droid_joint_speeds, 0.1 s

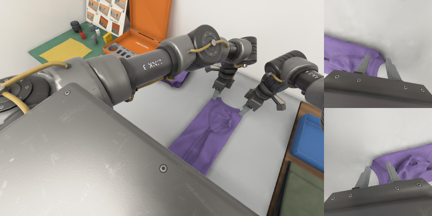R joints 86 -7 -126 38 -63 31 56, 627 -74 45, -10 8 -99, -99 7 11, 44. L joints 84 -11 -134 29 -62 40 47, 636 73 45, -11 -6 -99, 99 -6 -11, 44. Torso joints 768. Base. Camera 105 40 648, 42 31 -86, 59 -81 0

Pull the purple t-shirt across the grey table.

[0.00, 0.01, 0.01, 0.02, 0.00, -0.01, 0.00, 0.60, 0.00, 0.00, 0.01, 0.01, 0.00, -0.01, 0.00, 0.60, 0.000, 0.000, 0.000, 0.00]
